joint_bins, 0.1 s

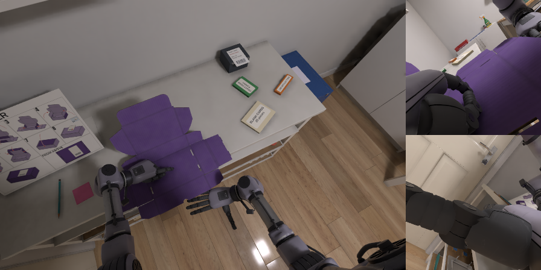R joints -14 1 86 66 -71 -101, 275 -85 738, 8 40 -91, 18 90 40, 96, tips 121 0 40, 30 143 98, 5 153 102, -20 144 98, -44 120 88. L joints 21 -3 59 57 -80 -95, 481 62 805, 2 -36 -93, -7 93 -36, 0, tips 33 -78 94, 27 -113 120, 5 -40 64, -11 -37 58, -27 -36 54. Torso joints 651. Base. Camera 215 -25 1662, 38 -18 -91, -42 -91 0

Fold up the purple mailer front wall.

127 128 131 127 127 130 255 128 128 128 128 128 128 128 128 128 128 128 128 128 128 128 128 128 128 128 128 128 0 128 128 128 128 128 128 128 128 128 128 128 128 128 128 128 128 128 128 128
